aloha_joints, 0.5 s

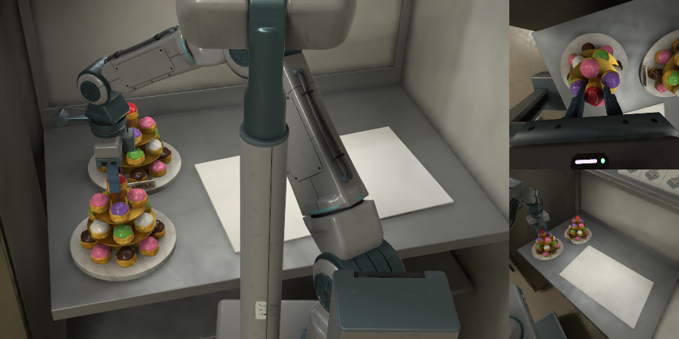R joints -31 37 28 89 -20 58 -30, 415 431 171, 0 0 -100, 100 8 0, 32. Torso joints 537. Camera -719 163 1068, 79 0 -61, 0 -100 1
[-0.545, 0.652, 0.493, 1.560, -0.343, 1.016, -0.520, 0.29, 0.537]

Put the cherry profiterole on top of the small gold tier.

[-0.548, 0.658, 0.490, 1.563, -0.346, 1.006, -0.517, 0.45, 0.537]
